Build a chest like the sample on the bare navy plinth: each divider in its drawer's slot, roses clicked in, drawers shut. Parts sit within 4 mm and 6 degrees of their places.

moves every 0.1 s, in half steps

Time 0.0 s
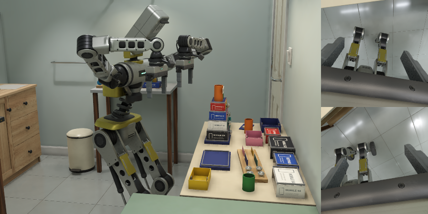C513 R496581655500600500450500413110e424527648 L529582724500600500451500413110e558538789

hold
R500496500 L500496500
R500484500e500484500 L500484500e500484500
R500468500e500466500 L500468500e500466500
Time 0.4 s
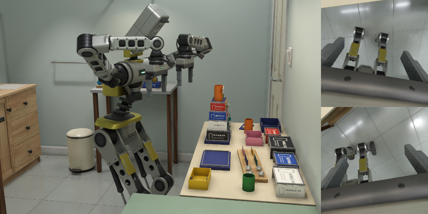C513 R496578655500600500450500413110e424525648 L529579724500600500451500413110e558537789

R500454500e500456500 L500454500e500456500
R500448500e501454502 L500448500e497454499
R500452500e501456502 L500452500e499456498
R500458500e500458500 L500458500e500458500
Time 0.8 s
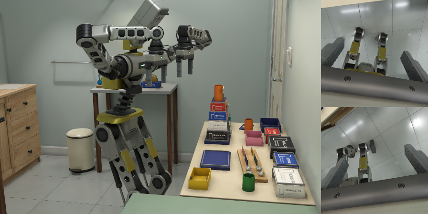C513 R496568655500600500450500413110e424516648 L529568724500600500451500413110e558527789

R500460500e500458500 L500460500e500458500
R500458500e500458500 L500458500e500458500
R500458500e500458500 L500458500e500458500
R500462500e500460500 L500462500e500460500
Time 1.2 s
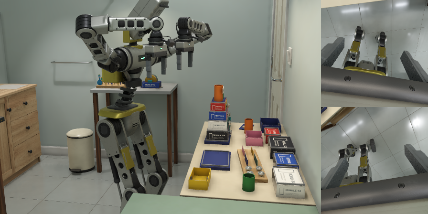C513 R496559655500600500450500413110e424506648 L529559724500600500451500413110e558518789

R500470500e501464497 L500470500e503464501
R500484500e501476497 L500484500e503478501
hold
hold
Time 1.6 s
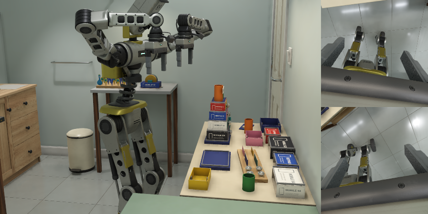C513 R496556655500600500450500413110e424501648 L529556724500600500451500413110e558513789

hold
hold
hold
B500500497
B500500489
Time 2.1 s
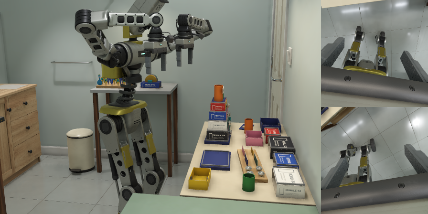C513 R495556654500600500450500414110e424501648 L529556724500600500450500413110e558513789

B500500478
L499500498 B500500468
R497500499 B500500458
B500500449
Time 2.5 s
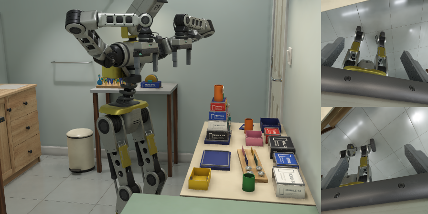C513 R483556651500600500441500419110e413501651 L525556716500600500441500419110e560513779

B500500442
B500500436
B500500430
L497500499 B500500425
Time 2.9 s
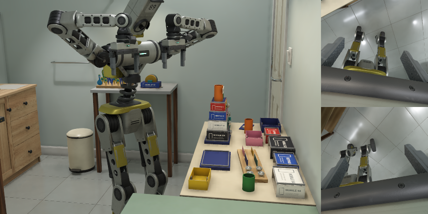C513 R460556647500600500426500433110e392501661 L513556702500600500426500433110e561513758

R497500499 B500500422
B500500421
B500500421
B500500422
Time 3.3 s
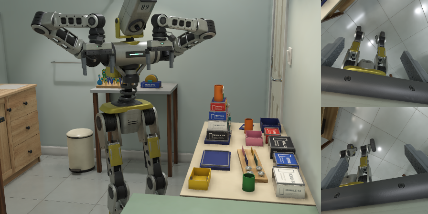C513 R431556649500600500412500453110e369501679 L497556690500600500412500452110e557513732

B500500425
B500500429
B500500434
B500500440
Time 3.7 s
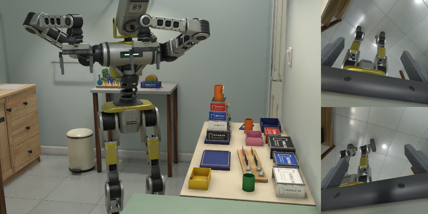C513 R407556656500600500404500473110e353501699 L480556682500600500404500472110e548513710

R502500499 B500500447
B500500456
L502500499 B500500466
B500500475
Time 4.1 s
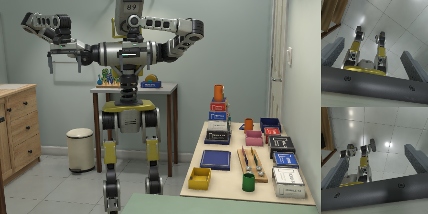C513 R395556662500600500401500484110e345501714 L471556679500600500401500484110e539513698

R503500501 L503500501 B500500485
R504500498 L503500501 B501500496
B507500510
B518500524
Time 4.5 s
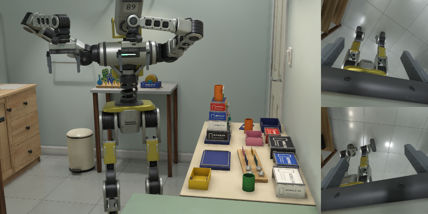C513 R395555661500600500401500484110e345501714 L471556678500600500401500484110e539513696

B530501537
R502502495 L503502494 B539502549
B547503559
R504498500 B553503567
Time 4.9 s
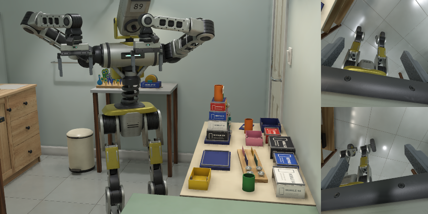C513 R416556635500600500405500469110e356501683 L488556664500600500405500469110e551513693

R504500498 B556503571
B557504573
L501500502 B556504572
B553504568
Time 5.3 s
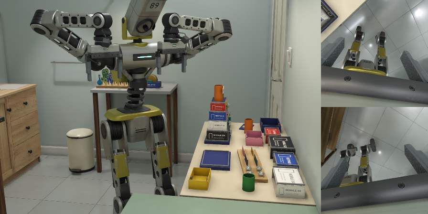C513 R452556605500600500414500449110e382501640 L515556649500600500414500449110e570513692

B548503561
B540502551
B530501539
L496498502 B520501526
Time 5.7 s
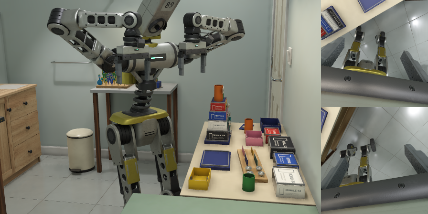C513 R478556591500600501422500437110e407501612 L535556644500600500422500437110e584513694

R495498503 B509500512
hold
hold
hold
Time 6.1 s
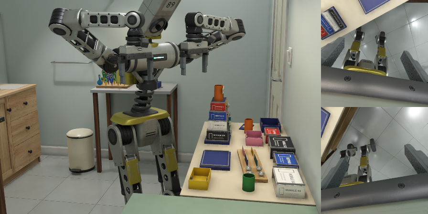C513 R479556590500600500423500436110e410501609 L535556644500600500423500436110e586513694

hold
hold
R498500501
hold
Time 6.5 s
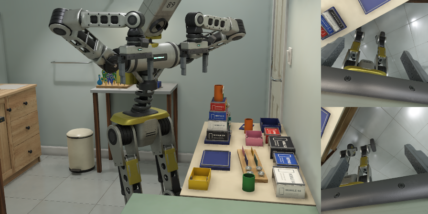C513 R480556590500600500423500436110e410501609 L536556643500600500423500436110e586513694

hold
hold
L498500501501500502500
L491502500501496506500
L481506499500492513500
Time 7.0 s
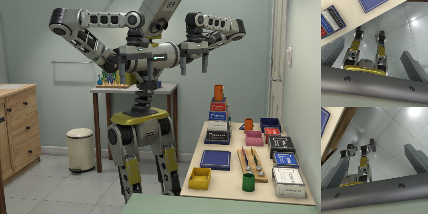C513 R480556590500600500423500436110e410501609 L535556643498600501424499435110e586513694

L470508500502488521500e505508502
L458508502506482529500e506508503
L448506500508476537500e509512504
L440502498510470545500e512520505
